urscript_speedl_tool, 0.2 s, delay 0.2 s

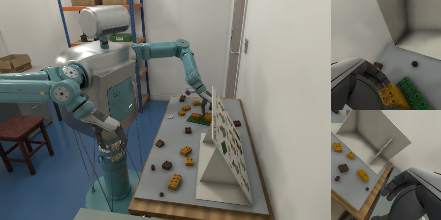R -191 433 579, 0 100 0, 98 0 -19, 43, tips 15 18 125, 21 76 125, 4 76 125. L 227 598 1064, 1 100 -2, -90 2 43, 42, tips 15 -17 124, 21 -73 125, 4 -74 125. Base. Camera 659, -2 47 88, 100 4 0

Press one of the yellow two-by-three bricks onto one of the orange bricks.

speedl(in_tool([0.000, 0.000, 0.000, 0.00, 0.00, 0.00]), a=5) # right
rq_move(140) # right
set_thumb([0.000, 0.000, 0.000]) # right
set_index([0.000, 0.000, 0.000]) # right
set_middle([0.000, 0.000, 0.000]) # right
speedl(in_tool([-0.002, 0.000, -0.026, 0.00, 0.00, 0.00]), a=5) # left
rq_move(183) # left
set_thumb([0.000, 0.000, 0.000]) # left
set_index([0.000, 0.000, 0.000]) # left
set_middle([0.000, 0.000, 0.000]) # left
set_base([0.000, 0.000, 0.00])
